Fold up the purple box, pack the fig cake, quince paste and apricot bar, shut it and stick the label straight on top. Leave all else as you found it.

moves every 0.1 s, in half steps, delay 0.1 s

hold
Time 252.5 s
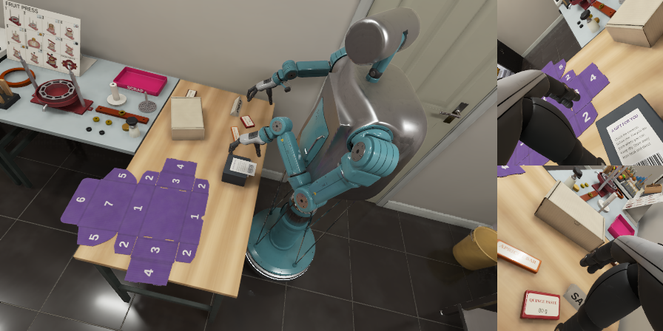C551 R553726538500600501400500506096t515488623i521606624m504606625e648666547 L534721442500600500600500494096t515512623i521394624m504394625e590702381

Le489498493
Le474496483
Le464492480
hold
hold
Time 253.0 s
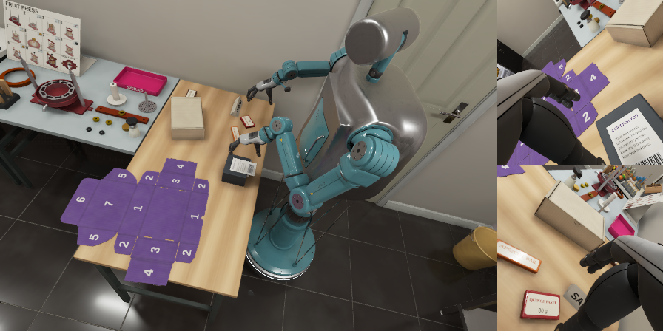C551 R553726538500600501400500506096t515488623i521606624m504606625e648666547 L534721442500600500600500494096t515512623i521394624m504394625e586701379

hold
B501501500
B504507500
B511516499
B519527499
B525537498
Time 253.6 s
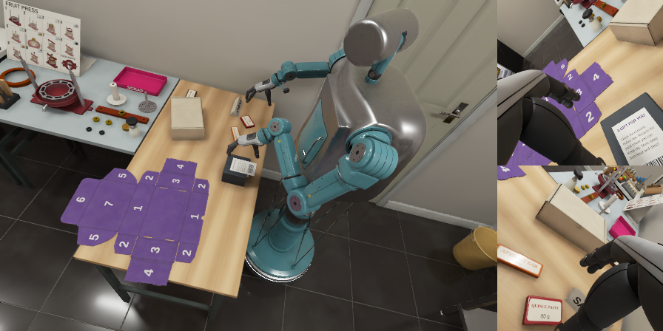C551 R550726534500600500400500506096t515488623i521606624m504606625e646666544 L531721439500600500600500494096t515512623i521394624m504394625e583701375

B530545498
B533549498
B535551498
B534550497
B532547497
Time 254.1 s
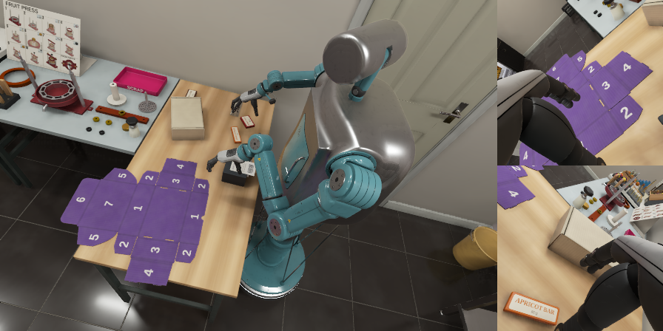C551 R531726510500600501400500507096t515488623i521606624m504606625e628666521 L512721414500600500600500493096t515512623i521394624m504394625e564701352

B528542498
B523535499
B517525499
B510514499
hold
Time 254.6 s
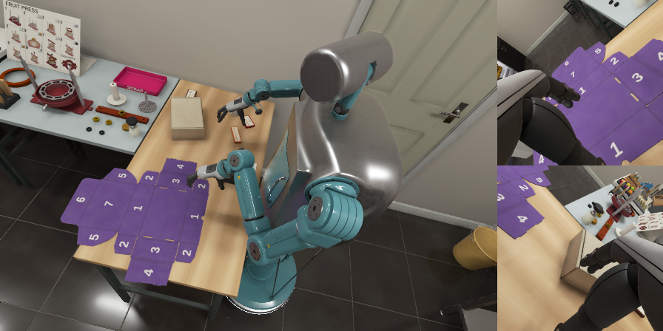C551 R517726492500600501400500507096t515488623i521606624m504606625e613666500 L497721396500600500600500492096t515512623i521394624m504394625e548701332

hold
hold
hold
hold
hold
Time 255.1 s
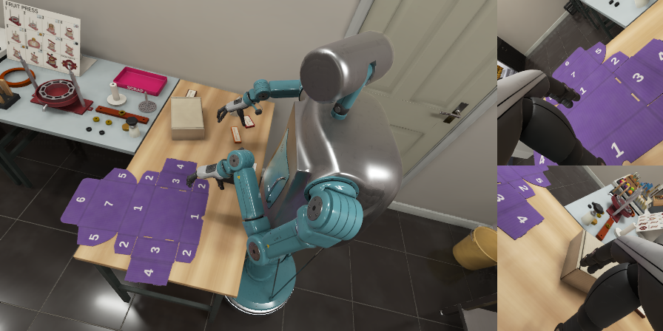C551 R518726492500600501400500507096t515488623i521606624m504606625e613666499 L497721396500600500600500492096t515512623i521394624m504394625e547701331

hold
hold
Li499500500m500504500
Li498500500m500524497
Li496500500m500550480
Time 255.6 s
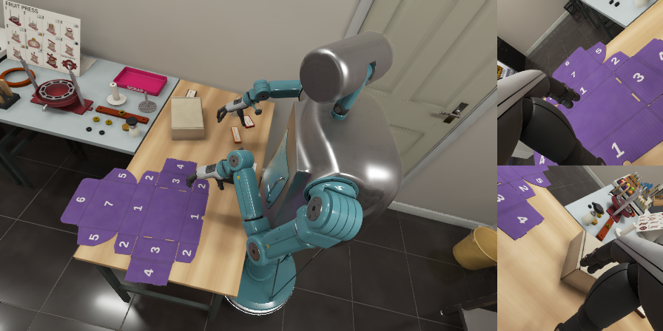C551 R517726492500600501400500507096t515488623i521606624m504606625e613666499 L497721396500600500600500492096t515512623i521394624m504397625e547701331

Li495500500m502554456
Lm502534457
Lm502513474
Lm500503492
Lm500501494
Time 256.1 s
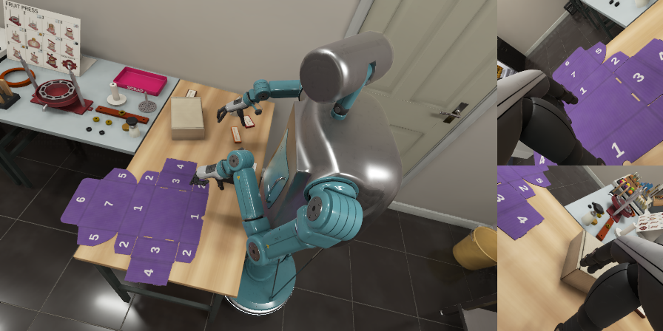C551 R517726492500600501400500507096t515488623i521606624m504606625e613666499 L497721396500600500600500492071t515512623i515396624m506456579e547701331

hold
Ri499500500m500496500
Ri497500500m500476497
Ri496500500m501449480
Ri495500500m502445456
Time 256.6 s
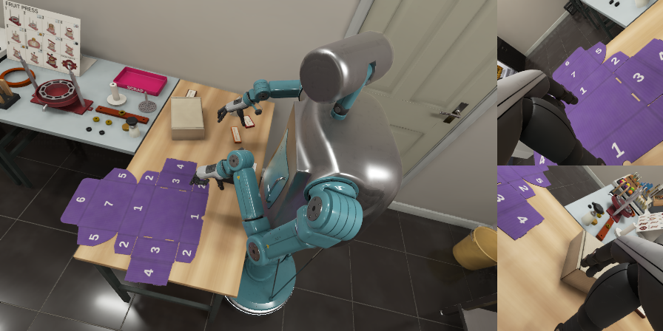C551 R517726492500600501400500507095t515488623i519606624m504590624e613666499 L497721396500600500600500492071t515512623i515396624m506456574e547701331

Rm502466457
Rm501488474
Rm500497491
Rm500499494
hold
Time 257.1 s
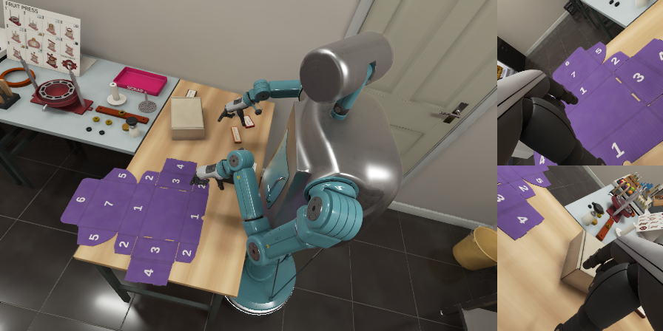C551 R517726492500600501400500507072t515488623i515605624m506543578e613666499 L497721396500600500600500492071t515512623i515396624m506456574e547701331

R498500498500498500500t500504501i500491502 L500500498500502500500t500496501i500505501
R495496489500492500500t500509502i500485502 L497498490500508500500t500491501i500511501
R490492479498484502500t500511501i500484497 L494494479502516500500t500489501i500512500
R485488466498472502500t500512500i500489493 L491490467502528502500t500488500
R481488456498464502500t500510495i500490485 L490490457502536502500t500489495i500508490
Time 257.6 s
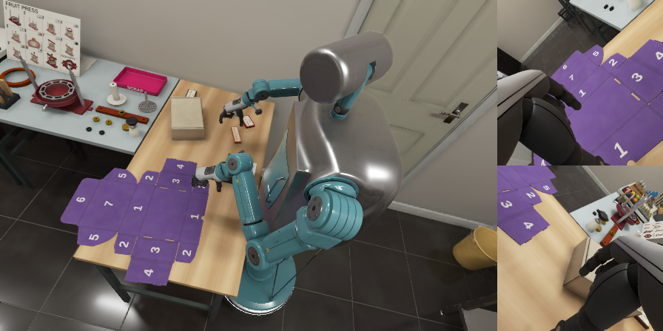C551 R516725489499600500400499499053t515498625i515588624m506544574e611665501 L496721393500600501599500484054t515502624i516409626m506456574e547701328

R477484451498462504500t500510490i501490486 L489488451504538502500t500488488i500511483
R477484451498462504500t500512483i501490490 L489488451504538502500t500488483i500510484
R479484452496460504500t500510486i501490496 L489488451504540502500t501491487i501509491
R477484451496460504500t501511491i501491499 L489488451504540502500t501489493i502510498
R475484451496460504500t501510497i501495500 L487488450504540502500t501490497i501506499
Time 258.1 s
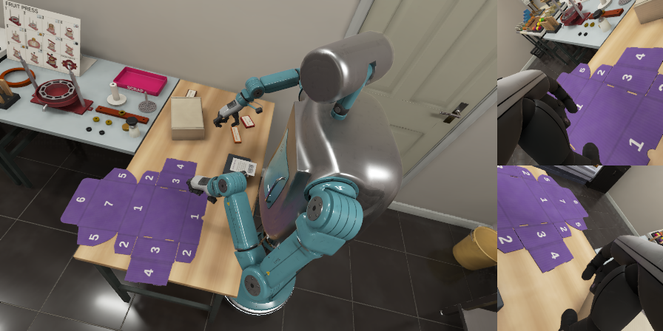C551 R510721476497600497407496464027t516516608i517572608m506544574e601656510 L494717381498600504587504450028t516484608i516425608m506456574e544698307

R477484449498460502500t501509499 L487488450504540502500t500495499i500505500
R477484451498460502500t500504499i501494498m500500499 L489488451502538502500i500504500
R477484453496462504500t500498500i500498500m500500501 L489488453502538502500
R477484453496462504500t501501500m500500501 L489488453504540502500t500499500
R479484450496460504500t501503501 L489488451504540500500t501496500
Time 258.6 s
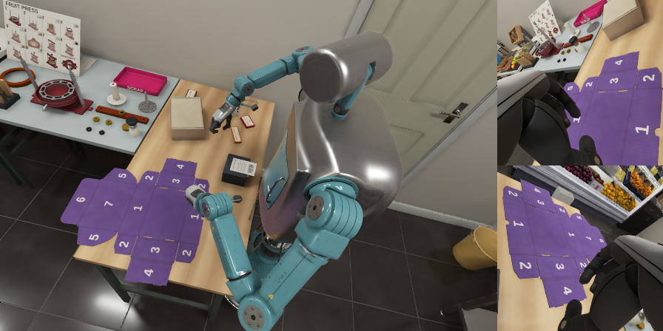C551 R504717463496600494425493434016t517524606i518566607m506543574e584648516 L491714368497600507564507423018t516477606i517433608m506456574e540689287

R477482447496458504500t500502499i500498499 L489490451504540500500t501500500i500501500
R475482449498458504500t500508497i501491496m500500497 L489488453504540502500t501497499i501505498m500500499
R475482449498460504500t500501500i500501500m500500499 L489488451502540502500t500498500i500500499m500500501
R477482451498460504500i499503501m500500501 L489488451502540502500t500497499i501502499m501500500
R477484451496460502500i499505502m500500502 L489490451504540500500t500499501i500498501m500500501
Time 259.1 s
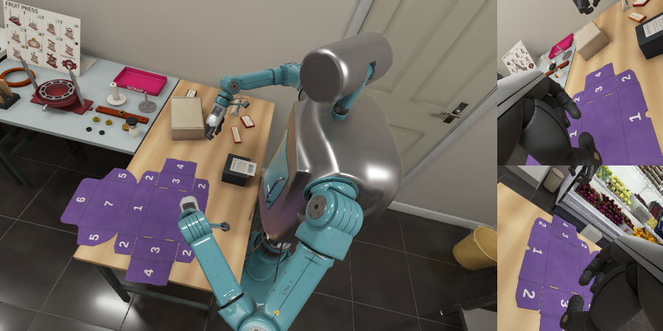C551 R498712450497599490454489412009t517529605i518563606m506543573e573664510 L488711355498599510532510406013t517473606i518435607m506457574e538675272

R477484451498460502500 L489488453504540500500
R477484451498462504500 L489488453504538502500
R479484456498464504500 L490488457502536502500
R483488466498472502500 L493492467502528502500
R490492477498482502500 L494494479502518500500t500500499
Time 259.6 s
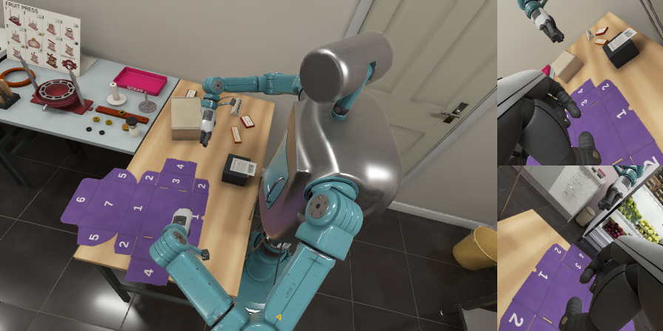C551 R492708438498599487487487402013t517527606i517567608m506543574e557672501 L485708343500599514499514401013t517473607i518434608m506457574e536669268

R495496489 L499498490500508500500
R498500498500498500500 L500500498
hold
R500500500
hold
R500504500 L500504500
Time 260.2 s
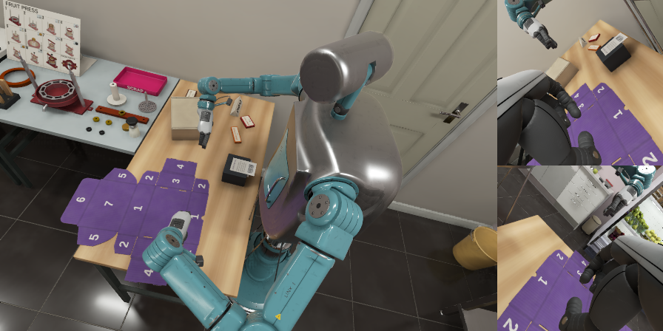C551 R491708435499599486493486401013t517527606i517567608m506543574e552673498 L484708341501599514493514401012t517472606i518434608m506457574e535668268

R500512500e500514498 L500512500e500514502
R500524500e500526500 L500524500e500528502
R500534500e500538502 L500534500e498540500
R500542502e498544502 L500540502e498546500
R500550500e500548502 L500550500e498550502
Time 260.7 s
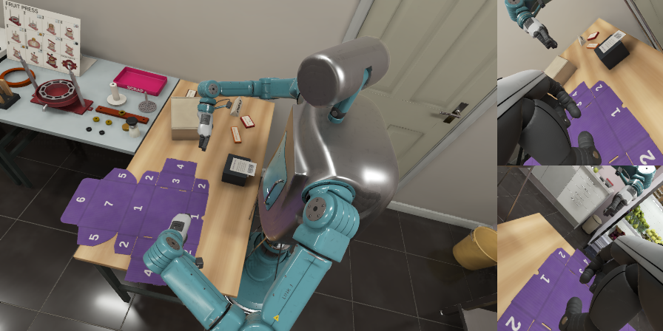C551 R491712435499599486493486401013t517527606i517567608m506543574e552678498 L484712341501599514493514401012t517472606i518434608m506457574e535673268

R500554500e500548500 L500554500e500552502
R500552500500500498500e500546500 L500552500e500550502
R500544500e498542502 L500544500e498544500
R500540500e498540504 L500540500e496542498
R500542500e500542504 L500542500e496544498
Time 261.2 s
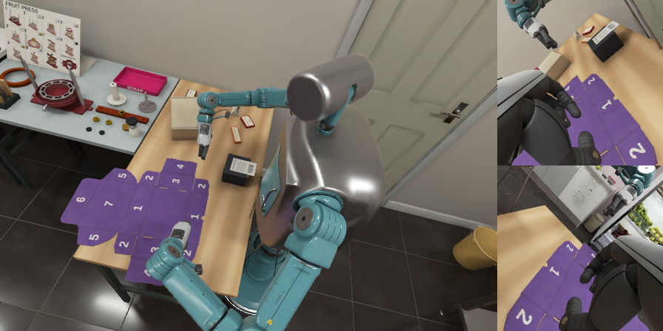C551 R492726436500599486493486401013t517527606i517567608m506543574e552690498 L484725341501599514493514401012t517472606i518434608m506457574e535686268

R500542500e498544504 L500542500500500498500e496544498
R500542500e498544504 L500542500e496544498
R500544500e498544504 L500544500e496544498
R500542500e497542506 L500542500e496544498
R500542500e497542506 L500542500e496544498
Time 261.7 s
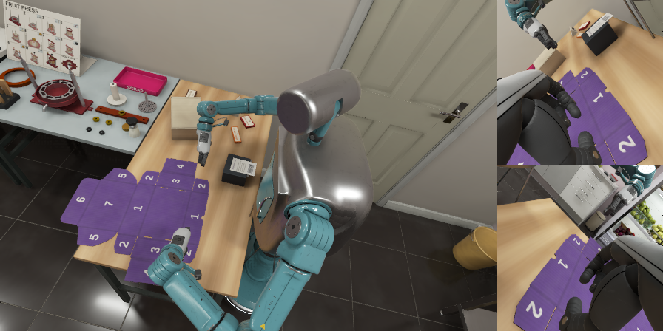C551 R492737436500599486493486401013t517527606i517567608m506543574e552702499 L484737341502599514493514401012t517472606i518434608m506457574e534698268

R498542500e497542506 L500544500e496544496
R500544500e497544506 L500544500e496544496
R500546502e499544506 L500544500e496544496
R500544502e499544506 L500544500e496544496
R500542500e497542506 L500542500e496544496
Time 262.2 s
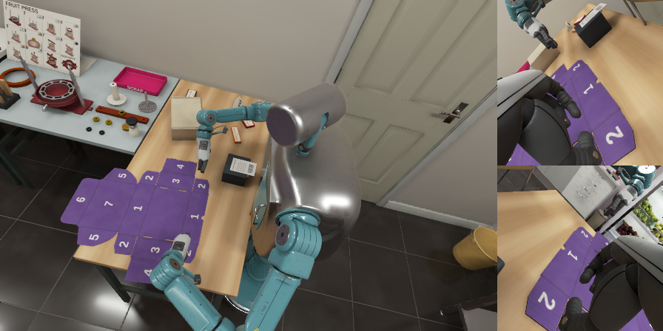C551 R492749436500599486493486401013t517527606i517567608m506543574e551713501 L484748341502599514493514401012t517472606i518434608m506457574e533709267

R500542498e497542506 L500542500e496544496
R500542500e497540506 L500542500e496542496
R500540500e497540508 L500542500e496540496
R500536500e497538508 L500536498e495538493
R500528500e495536510 L500528498500500502500e495536491
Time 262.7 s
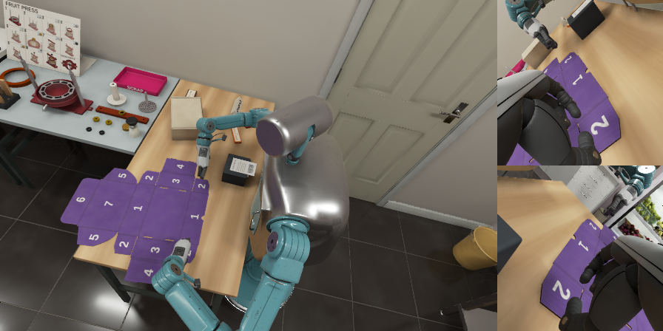C551 R492760436500599486493486401013t517527606i517567608m506543574e550724502 L484760342502599514493514401012t517472606i518434608m506457574e532721265

R500516500500500502500e497522508 L500516500e495524493
hold
hold
hold
hold
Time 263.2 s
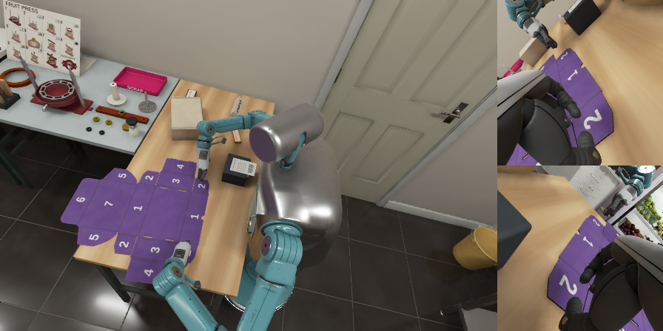C551 R492763436499599486493486401013t517527606i517567608m506543574e549729504 L484763341500599514493514401012t517472606i518434608m506457574e532725264

hold
hold
R498510500 L500510502
R498520498 L500520502500502500500
R498530498 L500530504
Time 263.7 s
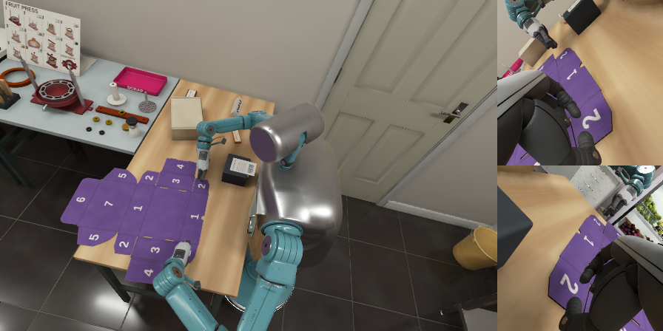C551 R491765436499599486493486401013t517527606i517567608m506543574e549729504 L484765342501599514493514401012t517472606i518434608m506457574e532726264

R498534496 L500534504
R498532496 L500532504
R498524498 L500524502
R500516500 L500516500
R500510500 L500510500
